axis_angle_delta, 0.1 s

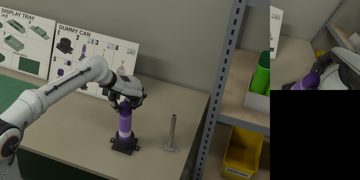R 565 -209 246, 0 1 -100, 67 -74 -1, 43, tips 22 35 176, 34 99 178, 8 98 178, -14 60 80, -31 60 72. Camera -462 -491 1362, 70 17 -70, 26 -97 3

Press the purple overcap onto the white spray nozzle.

position: 0.0 0.0 -0.2; gripper: 3.6; thumb: 0.0 0.2 -0.1; index: 0.0 0.0 0.0; middle: 0.0 0.0 -0.1; ring: 0.0 0.0 0.0; little: 0.1 -0.1 0.0
